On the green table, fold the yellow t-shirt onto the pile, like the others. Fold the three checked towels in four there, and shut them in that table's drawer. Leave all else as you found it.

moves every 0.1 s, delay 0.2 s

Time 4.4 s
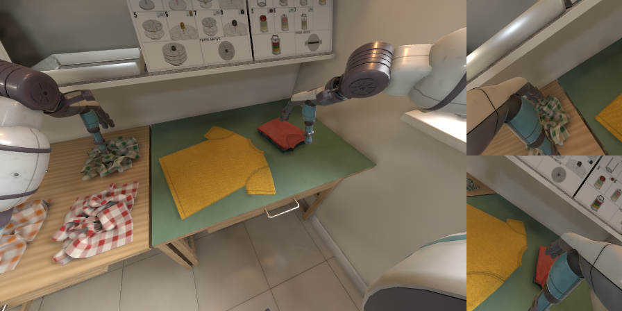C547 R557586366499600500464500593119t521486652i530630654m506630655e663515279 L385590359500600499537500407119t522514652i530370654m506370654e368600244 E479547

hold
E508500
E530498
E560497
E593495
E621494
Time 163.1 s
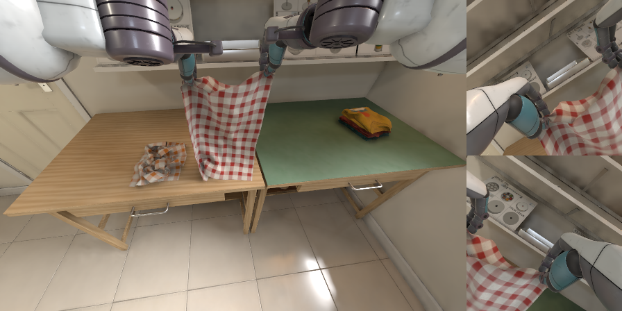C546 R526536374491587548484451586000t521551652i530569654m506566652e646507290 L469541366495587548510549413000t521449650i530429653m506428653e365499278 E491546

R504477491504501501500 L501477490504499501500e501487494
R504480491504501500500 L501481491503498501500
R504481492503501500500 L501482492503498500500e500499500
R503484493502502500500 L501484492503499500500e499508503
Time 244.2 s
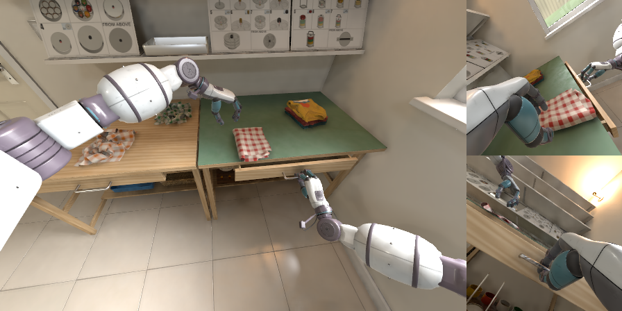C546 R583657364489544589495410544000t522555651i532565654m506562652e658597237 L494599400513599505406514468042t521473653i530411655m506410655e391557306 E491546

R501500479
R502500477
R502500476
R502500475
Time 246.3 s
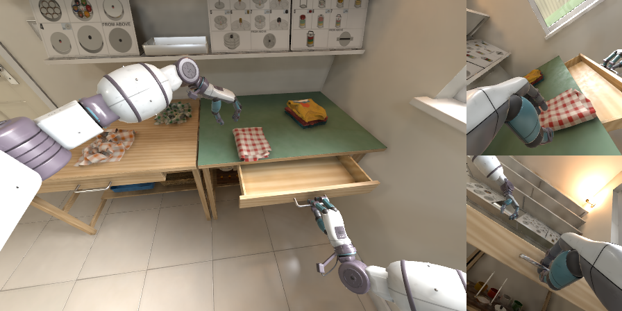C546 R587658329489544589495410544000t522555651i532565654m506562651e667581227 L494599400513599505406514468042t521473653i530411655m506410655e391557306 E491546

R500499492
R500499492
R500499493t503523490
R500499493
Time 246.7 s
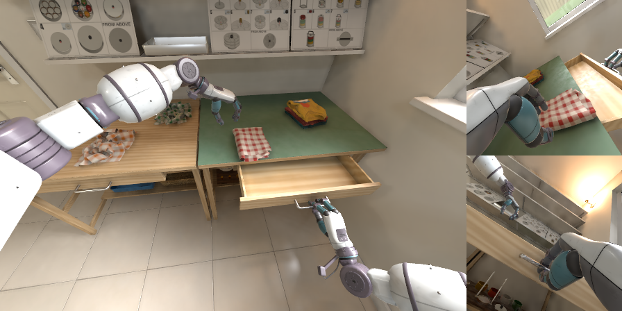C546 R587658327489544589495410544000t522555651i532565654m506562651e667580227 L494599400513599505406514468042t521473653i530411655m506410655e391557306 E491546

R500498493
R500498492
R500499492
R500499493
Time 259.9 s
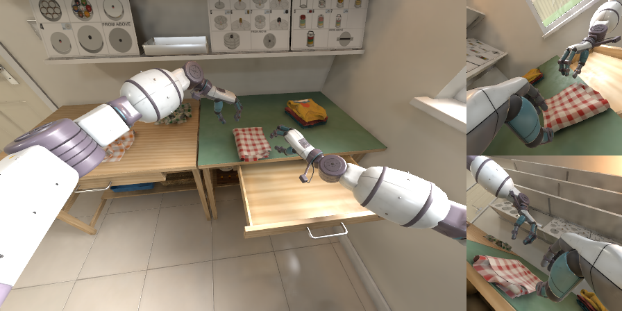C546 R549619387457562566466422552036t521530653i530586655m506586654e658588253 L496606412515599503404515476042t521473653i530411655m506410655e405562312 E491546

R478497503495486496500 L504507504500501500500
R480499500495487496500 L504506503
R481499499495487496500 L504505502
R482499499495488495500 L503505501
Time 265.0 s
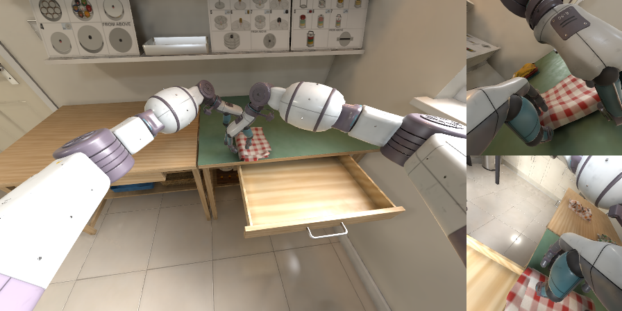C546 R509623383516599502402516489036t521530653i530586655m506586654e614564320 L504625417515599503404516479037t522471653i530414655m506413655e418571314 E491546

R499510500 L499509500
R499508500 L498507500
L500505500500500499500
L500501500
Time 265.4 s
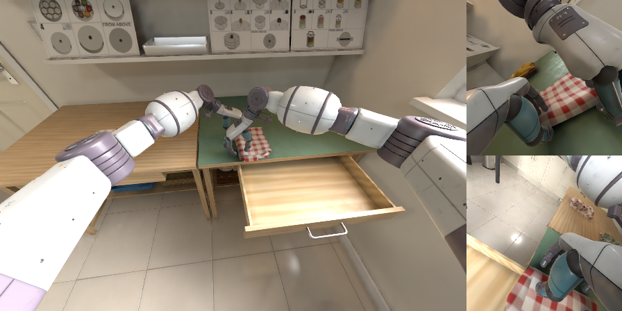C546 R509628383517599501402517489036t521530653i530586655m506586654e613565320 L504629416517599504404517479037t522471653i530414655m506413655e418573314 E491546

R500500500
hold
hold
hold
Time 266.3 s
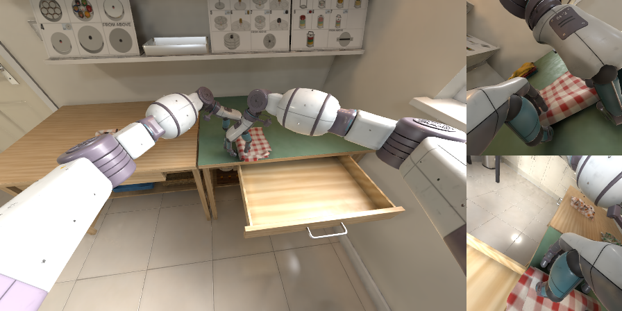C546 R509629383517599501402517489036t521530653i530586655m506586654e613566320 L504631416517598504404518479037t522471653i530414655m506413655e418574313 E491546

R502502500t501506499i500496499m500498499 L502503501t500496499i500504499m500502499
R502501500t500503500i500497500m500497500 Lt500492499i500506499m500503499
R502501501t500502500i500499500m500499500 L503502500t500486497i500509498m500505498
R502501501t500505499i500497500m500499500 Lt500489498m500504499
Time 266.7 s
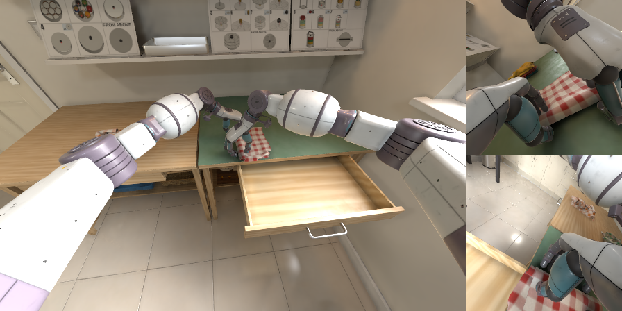C546 R509630383517599502402517489032t522532653i530584654m506586654e613567320 L504631417517598504404518479035t522471653i530416654m506414654e419574314 E491546

R502500501t501511498i500493499m500497499 L503501500t501489497i499508498m500505499
R502500500 L502501501t500492499i499506499m500504500
R502500500t501511497i500493498m500495499 L502501501t500494499i500505499
R502500500t501509498i500494498m500495499 L502501501t500495499i500504499m500503500
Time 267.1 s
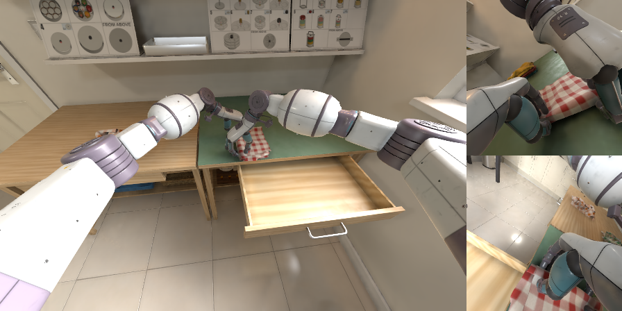C546 R510630383517599501402517489022t522539652i530579654m506583654e614567320 L505632417517598504404518479014t523457650i530424653m506420653e420574314 E491546

R502501501i500494498 L502502500t500495499i500505499m500504500
R503502501t500505499m500497500 L502502500
R503502500t500506499i500495499m500497500 L502502501t500495499i500504499
R503501500i500495499 L503501501i500505499m500503499
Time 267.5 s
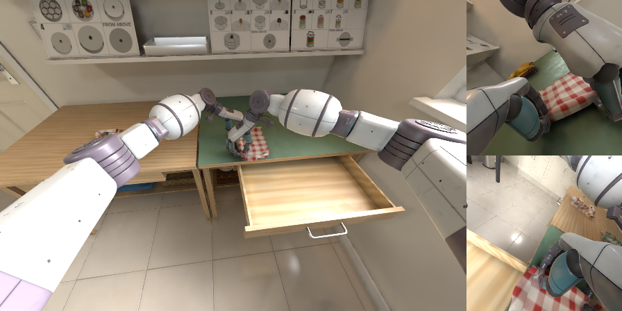C546 R511630383517599502402517489010t523546650i530575652m506578653e614567319 L506632417517598504404518479006t523453650i529428652m506424653e421575314 E491546

R502501500t500505499i500496500m500497500 L503501501t500494498i500505499
R502501501t501505499i500496500m500497500 L502501501i500505499
R502502501m500497500 L502502501t500493498i500505499m500502500
R503502500t501506499i500495499m500497500 L502502501
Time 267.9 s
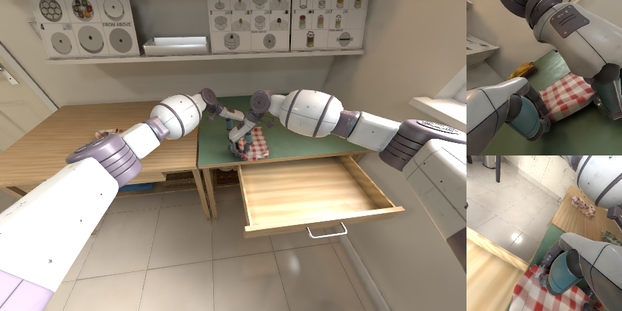C546 R512630383517599502402517489004t522549650i530572652m506576653e615567319 L507632417517598504404518479005t523453650i530429653m506427652e422575314 E491546

R503502500i500494498m500497499 L503502501i500505499m500502500
Rt501506498m500497499 Lt500492498i500506499m500502500
Rt501507498i500493498m500496499 Lt500491498
Li500506498m500502499
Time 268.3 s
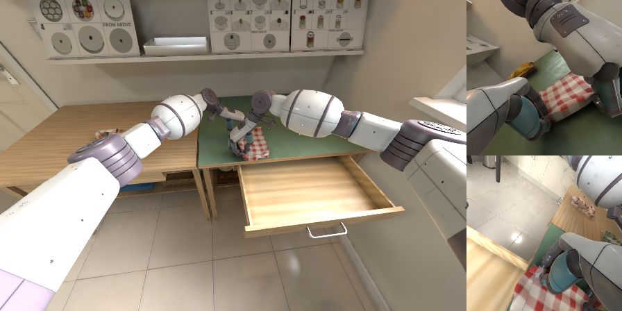C546 R513630383517599502402517489002t522550650i530571653m506574653e615567319 L508632417517598504404518479004t523453651i530430653m506428653e422575315 E491546

R501503500 Lt500490497i500506498m500503499
Ri499493498 Lt500489497i500507498
Rt501508498
Rm500497499
Ri500493498 Li499508497m500503499
Ri500492498 Lt500489496
Rt501509497m500496499
hold
Ri500492497
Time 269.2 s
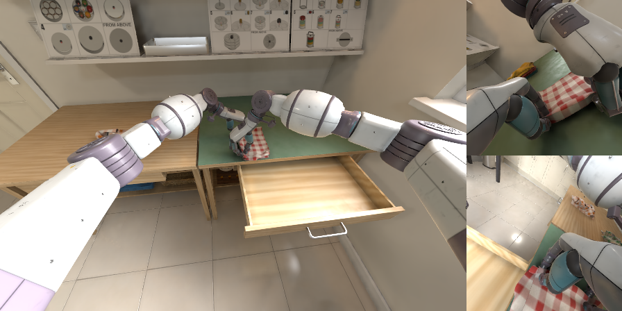C546 R513630383517599502402517489001t522550651i530571654m506572653e615567319 L508632417517598504404518479003t523453652i530430654m506430653e423575315 E491546

R501499501 L502498501
R502491502 L503490501
R504484502500500499500 L505483500500500501500
R504479502t501510497 L505480500
R504479501 L505479500
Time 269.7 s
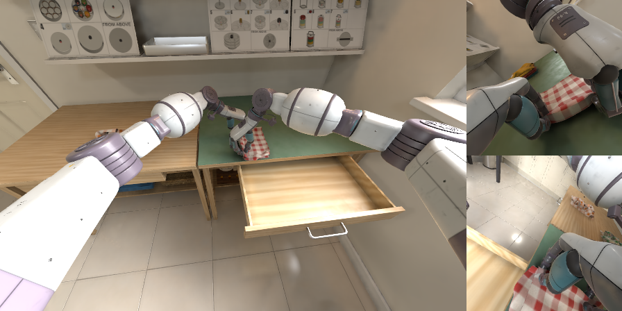C546 R513628383517599501402517489001t522550651i530570654m505571653e616566318 L509629417517598504404518479002t522452651i529431653m506430653e422574314 E491546

R505480501i500491497m501497499 L506480500
R507481501 L508481500
R509480502e506488499 L509480501e502487504
R511480502m500497499 L511479501
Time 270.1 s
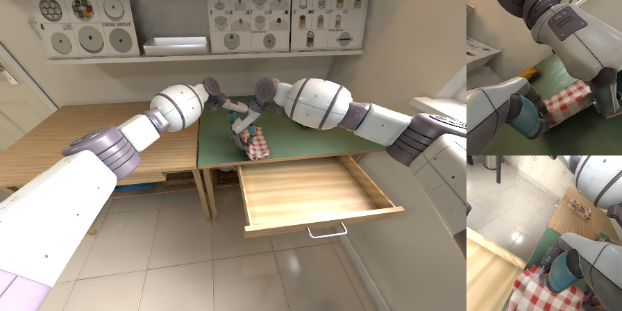C546 R516619384517598502402518489000t522550651i530571654m506570653e617563319 L511621417516599504404517479001t522452651i529431653m506430653e422570316 E491546

R513480502 L513479501
R514480501 L515480501
R516480502t501511497 L516480502
R517481502 L517481502
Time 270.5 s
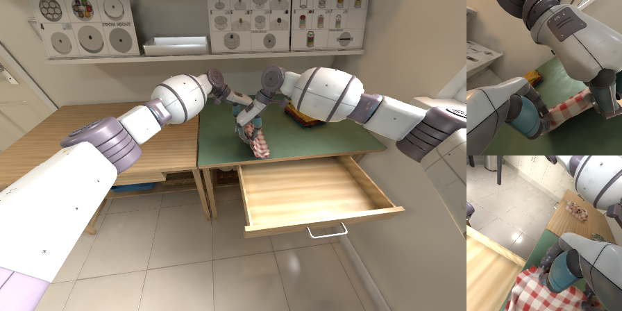C546 R521610385517598502402517489000t522550651i530571654m506570653e620558318 L516612418517599504404517479001t522452651i529431653m506430653e424565318 E491546

R518480502i499490497m500497499 L518480501
R520479501500500499500t501511496m500496499 L519479500
R522478500e512486493 L522478499501500499500e510486504
R524478498500500498500i499489496 L525478498501500498500
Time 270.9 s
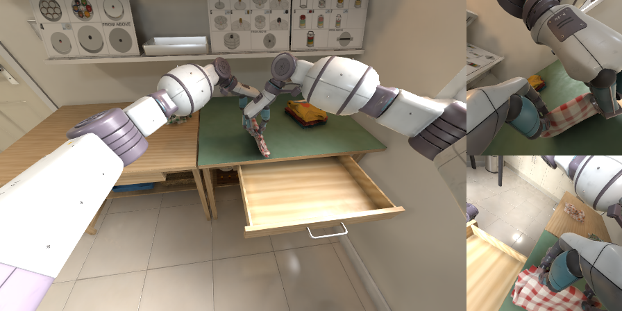C546 R528601385517598502402517489000t522550652i530571654m506570654e624555315 L524603418516599504404517479001t522452651i529431653m506430653e429560319 E491546

R525479497500500498500t501512496m500496498 L525479498
R525484496500500498500 L525485496500500498500
R525490496500500498500i500489496 L526489495
R525494493500500498500 L525494493501500498500
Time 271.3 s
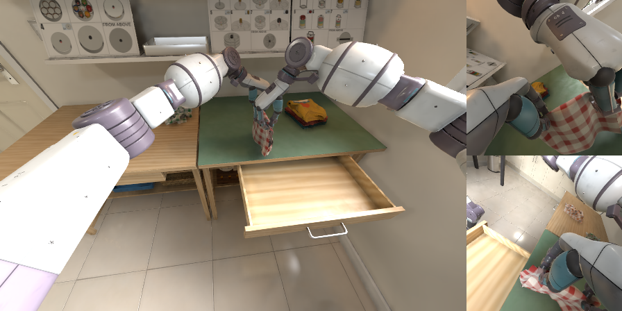C546 R539592384519598502403519489000t522550652i529571654m506569654e630550312 L534594417518598504404519479001t522452651i529431653m506430653e435555321 E491546

R524496489500500498500 L525496489501500498500
R524497484500500497500e518494484 L524499484500500498500e499502499
R524498480e520493481 L524499479500500497500e494502499
R524498475500500498500 L524499475501500497500
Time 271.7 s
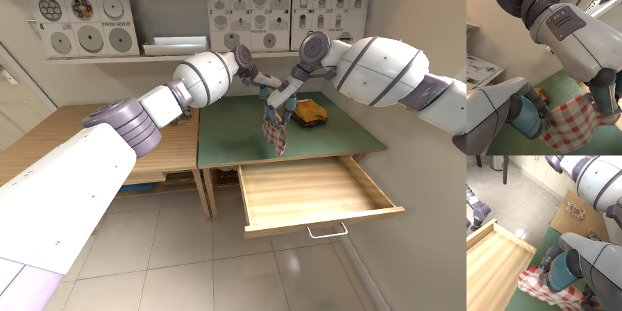C546 R549589380522597503403522489000t522550652i530571654m506569654e636548306 L545591413521598505405521479001t522452651i529431653m506430653e439555322 E491546

R525499472499500498500 L525499472
R525499470499500497500 L526499469500500498500
R526499469500500497500 L526499469500500497500
R520499476 L520500476e496502499
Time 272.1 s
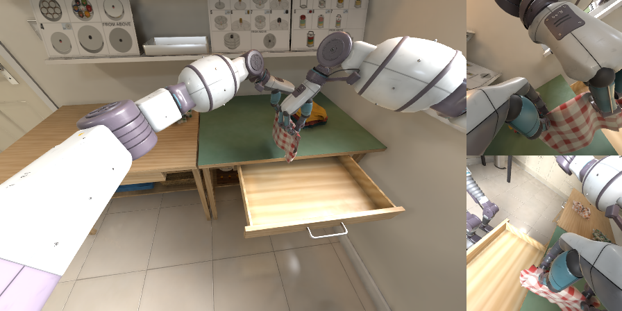C546 R559589371525597503404525489000t522550652i530571654m506569654e646546296 L555591404524597506405524479001t522452651i529431653m506430653e437556321 E491546

R509499488 L509500488e498499500
Le500500500
R499501502 L499501502
L500501501
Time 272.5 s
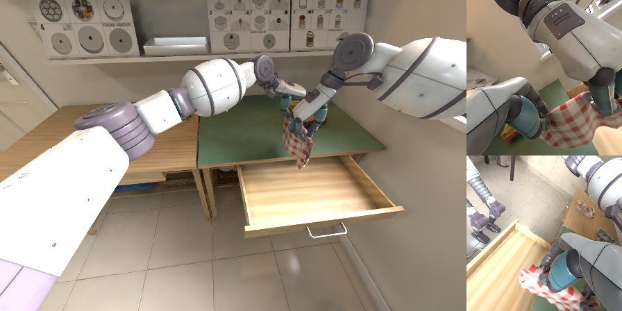C546 R567588361527596504404527489000t522550652i530571654m506569654e653545287 L563590394526596507406526479001t522452651i529431653m506430653e434556321 E491546

hold
hold
R501500499 L501499498
hold
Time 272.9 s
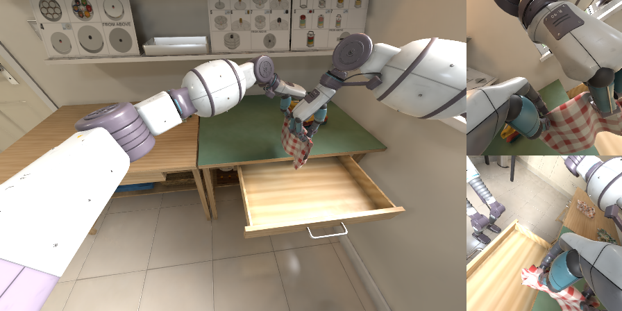C546 R567589361527596503404527489000t522550652i530571654m506569654e653545287 L563591394526596506406527479001t522452651i529431653m506430653e435557321 E491546

hold
hold
hold
hold
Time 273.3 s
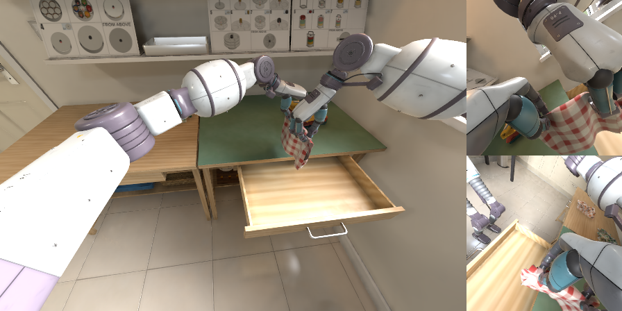C546 R567589361527596503404527489000t522550652i530571654m506569653e653545287 L564591394526596506406527479001t522452651i529431653m506430653e435557321 E491546

hold
R511498488500500499500 L510498488500500498500
R521497476500500498500 L520496477500500497500e499500500
R527497472500500498500 L527497473501501497500e503498501
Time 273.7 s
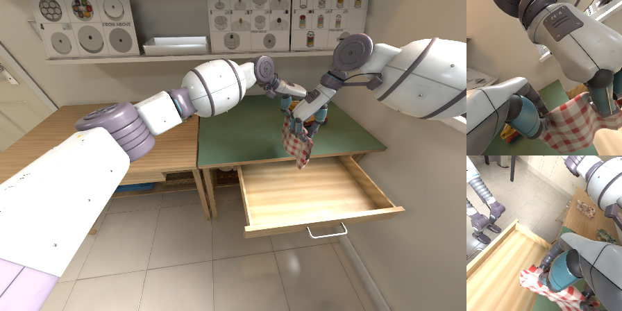C546 R568589361527596503404528489000t522550652i530571654m506569653e653545287 L564591393526596506406527479001t522452651i529431653m506430653e435557321 E491546

R528498474500500498500 L529497475
R529500479500500497500 L529501479500500498500
R529502483500500497500 L529502483500500497500
R530503484500500498500 L530504483500500497500
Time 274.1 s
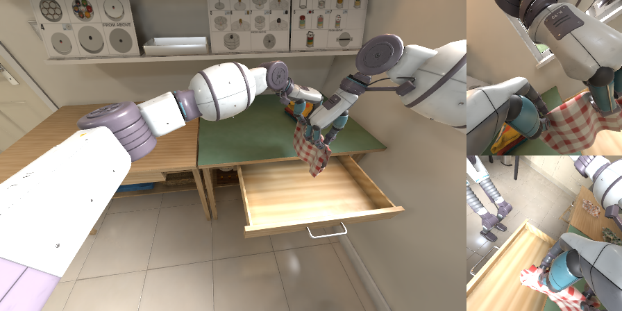C546 R579588349531595504405531489000t522550652i530571654m506569653e661543276 L576589383530595507407531480001t522452651i529431653m506430653e436556321 E491546

R531503484500500498500 L531504482501500497500
R532504484500500497500 L532504483501500497500e517496502
R531505485500500497500 L532506485500500497500e518486503
R531506487500500497500 L530506488501500497500e519489502
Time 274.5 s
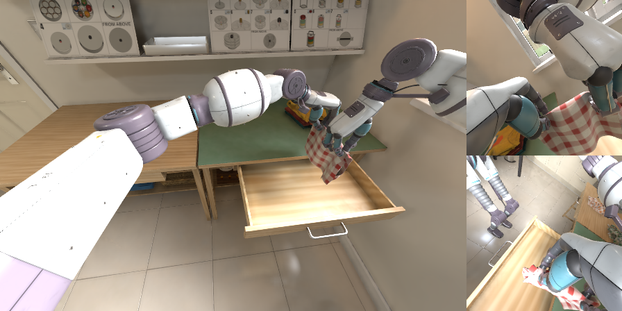C546 R593589342534594504407534490000t522550652i530571654m506569653e667541262 L589591375534594507408535480001t522452651i529431653m506430653e443558321 E491546

R530507489500500497500 L529507489e520499500
R528508491499500497500 L528508490500500498500e521505499
R526508493 L527509493500500497500e521506499
R525508496500500498500 L525508496501500497500e520506498
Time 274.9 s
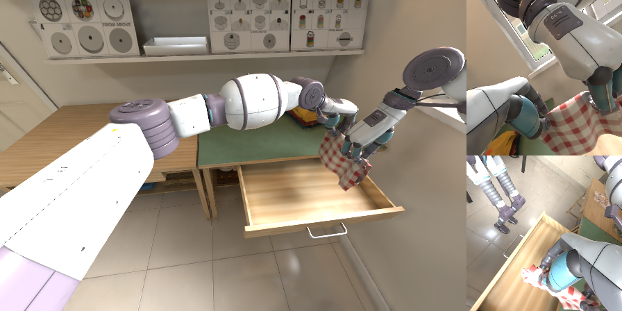C546 R606592337538593505408538490000t522550652i530571654m506569653e671539250 L602594370537593508409538480001t522452651i529431653m506430653e451555322 E491546

R524508498500500497500 L523508497501500498500
R521508499 L521508499501500498500
R520509500500500498500 L520510500501500498500
R519511500501500498500 L519511501501499498500
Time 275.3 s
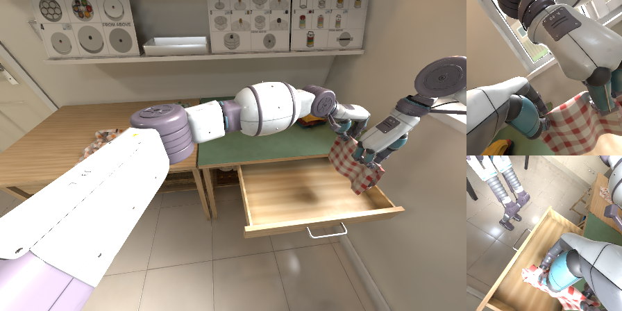C546 R617596335541591504409541489000t522550652i530571654m506569653e672538244 L613597368540591508411541481001t522452651i529431653m506430653e461558321 E491546

R518512501501500498500 L519512500
R518513501500500498500 L518514500501500498500
R517514500500500498500 L517514501
R516515501 L516515502501500498500
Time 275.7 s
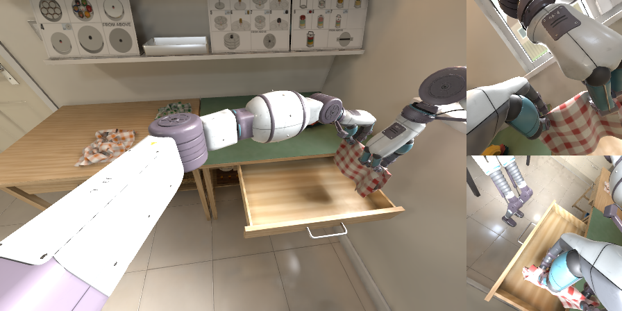C546 R626601335543590505410543490000t522550652i530571654m506569653e673537240 L622603368542590509412543481001t522452651i529431653m506430653e469562319 E491546

R516515501501500498500 L516515501e517509494
R516516501 L515516501
R515516501500500499500 L515516501500499498500
R514516502500500499500 L515517502
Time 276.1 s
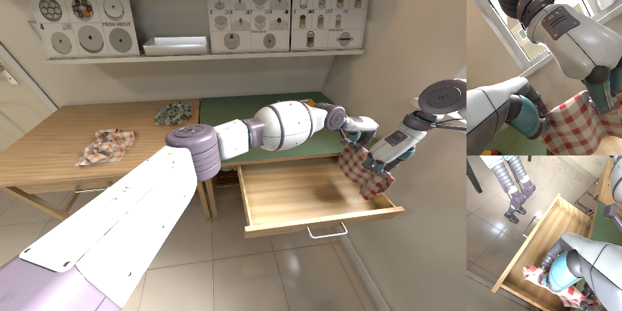C546 R633607335545589505411545490000t522550652i530571654m506569653e673537238 L629609368544589509413545481001t522452651i529431653m506430653e477568316 E491546

R513515502500500498500 L513515502501500499500
R508509501 L508509501501500499500
hold
hold
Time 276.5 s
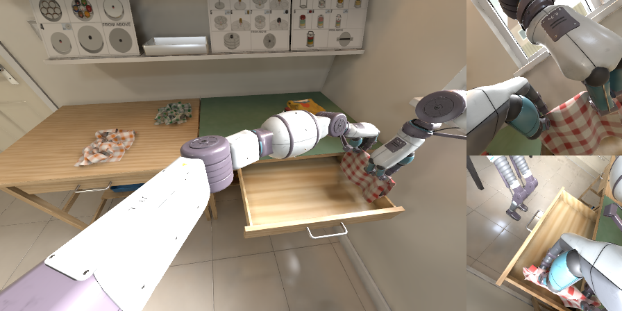C546 R639614336547588504412547490000t522550652i530571654m506569653e673537238 L635616369546588509414547481001t522452651i529431653m506430653e485573313 E491546

hold
R500500500
hold
R500501500 L500500501
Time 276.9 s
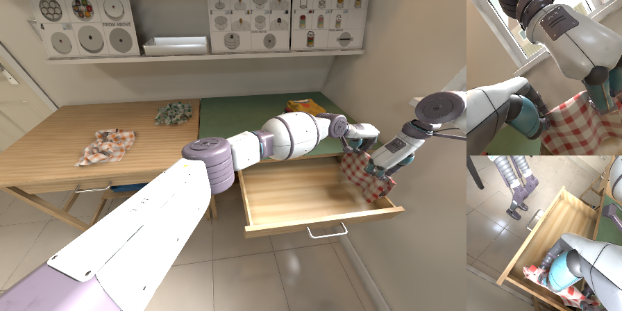C546 R639614336547588505412547490000t522550652i530571654m506569653e673537238 L635616369546588510414547481001t522452651i529431653m506430653e486574312 E491546

R499501501 L500500502
hold
hold
hold
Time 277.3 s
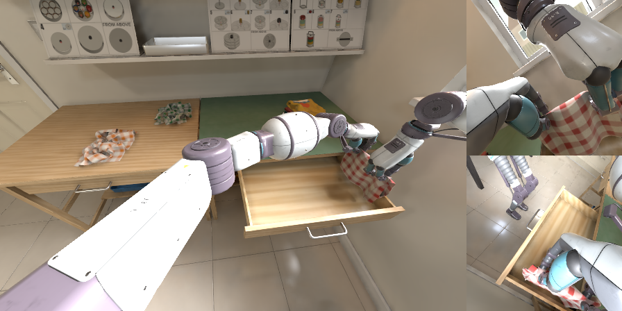C546 R639614336547588505412547490000t522550652i530571654m506569653e673537238 L635616369546588510414547481001t522452651i529431653m506430653e486574312 E491546

hold
hold
hold
hold
